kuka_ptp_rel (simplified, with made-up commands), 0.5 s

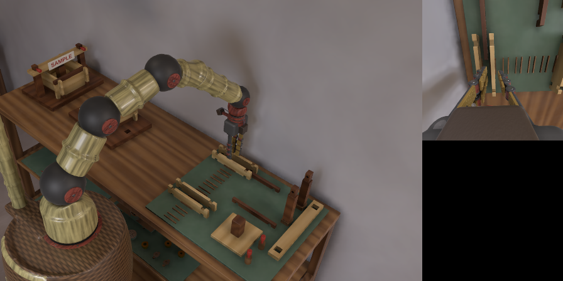R joints 9 38 26 66 0 50 81, 730 -110 898, 0 0 -100, -100 0 0, 28. Torso joints 249. Base. Camera -428 -868 2161, 60 45 -66, 64 -77 5

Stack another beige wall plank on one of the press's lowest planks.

PTP_REL {A1 0.07, A2 2.96, A3 1.17, A4 -0.99, A5 0.44, A6 -3.28, A7 -0.37}
